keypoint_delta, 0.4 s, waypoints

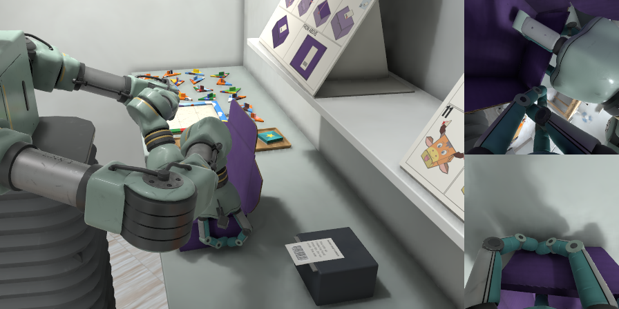R -12 620 836, 14 99 1, -93 13 35, 10, tips 0 -15 132, 0 -2 132, -18 11 132. L -90 548 829, 34 71 -62, 84 -53 -14, 22, tips 0 -35 129, -4 -1 148, -16 -8 155. Base. Camera 1386, 0 44 90, 100 -1 0

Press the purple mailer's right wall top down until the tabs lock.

R501505500495500501504499498t500502500i497500499m502499499 L499514500526489499466522510t500505505i544453506m500500500 B500500500
